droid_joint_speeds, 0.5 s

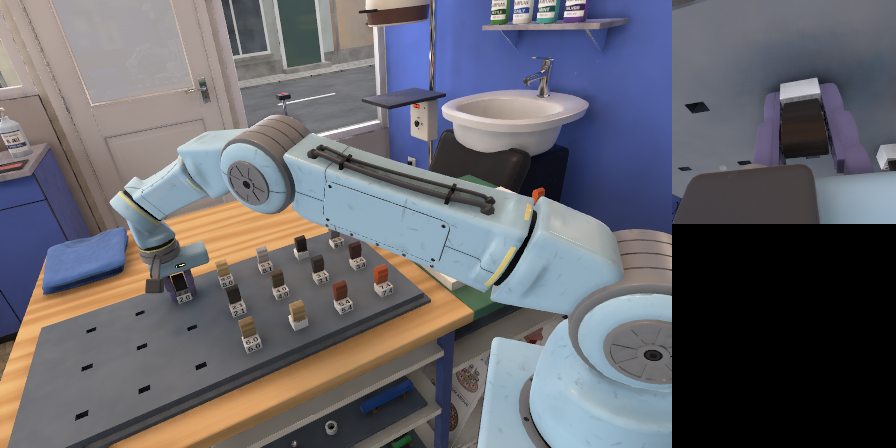R joints 1 69 -6 47 -15 76 12, 760 -43 39, 0 0 -100, -63 -77 -1, 25. Torso joints 572. Base. Camera 178 362 495, 41 -78 -48, -91 -41 -10

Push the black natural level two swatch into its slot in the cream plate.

[0.04, -0.31, -0.02, 0.23, -0.04, 0.10, -0.11, 1.00, 0.000, 0.000, 0.000, 0.000]
